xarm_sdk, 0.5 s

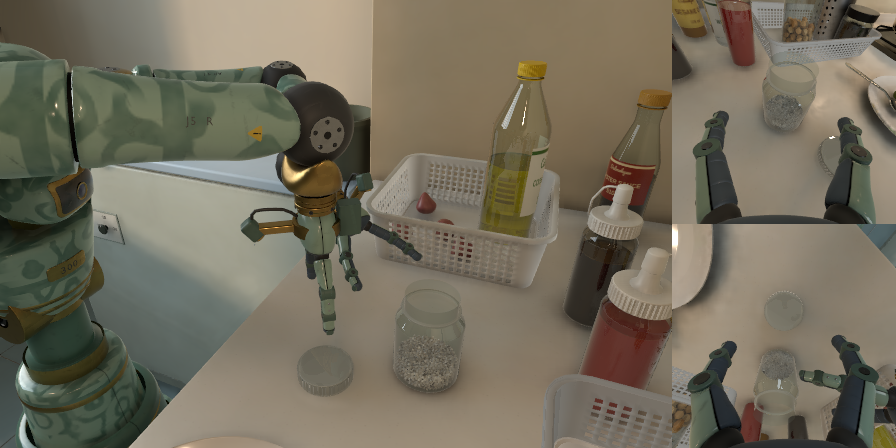R 488 -11 110, 0 -1 -100, -60 80 0, 77, tips 0 -44 96, 0 43 97. L 529 77 98, 80 -40 -45, -41 -91 7, 83, tips 0 50 96, 0 -49 97. Camera 657 -338 392, -36 80 -48, 91 40 -2
right.set_servo_cartesian([487.7, -11.2, 109.7, -179.9, -0.3, -143.3])
right.set_gripper_position(783)
right.move_thumb(0.0, -44.3, 96.2)
right.move_index(0.0, 43.3, 97.1)
left.set_servo_cartesian([528.8, 76.8, 97.6, 171.0, -62.9, -16.2])
left.set_gripper_position(850)
left.move_thumb(0.0, 49.6, 96.4)
left.move_index(0.0, -49.3, 96.7)

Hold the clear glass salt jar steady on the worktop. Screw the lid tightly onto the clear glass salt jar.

right.set_servo_cartesian([491.5, -9.4, 60.5, -179.8, -0.2, -133.6])
right.set_gripper_position(786)
right.move_index(0.0, 43.6, 97.0)
left.set_servo_cartesian([529.4, 74.9, 58.7, 179.1, -79.6, -29.1])
